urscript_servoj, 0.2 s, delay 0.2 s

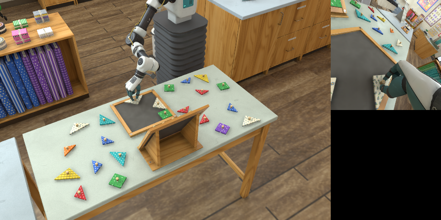R joints 6 46 85 9 -85 81, 388 -613 36, 0 0 -100, 12 -99 0, 4, tips 16 33 125, 16 61 126, 7 44 66, -10 41 59, -22 40 53. Torso joints 403. Base. Camera 1652 -1157 1182, -63 38 -68, 53 85 -2
servoj([0.0967, 0.7979, 1.4896, 0.1537, -1.4857, 1.4082])
rq_move(243)
set_thumb([0.016, 0.033, 0.125])
set_index([0.016, 0.061, 0.126])
set_middle([0.007, 0.044, 0.066])
set_ring([-0.010, 0.041, 0.059])
set_little([-0.022, 0.040, 0.053])
set_torso([0.403])
set_base([0.000, 0.000, 0.0000])

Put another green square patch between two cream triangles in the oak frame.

servoj([0.0838, 0.8441, 1.5799, 0.1990, -1.5642, 1.4304])
rq_move(195)
set_thumb([0.015, 0.020, 0.125])
set_index([0.015, 0.073, 0.125])
set_middle([0.007, 0.044, 0.070])
set_ring([-0.010, 0.040, 0.065])
set_little([-0.021, 0.039, 0.059])
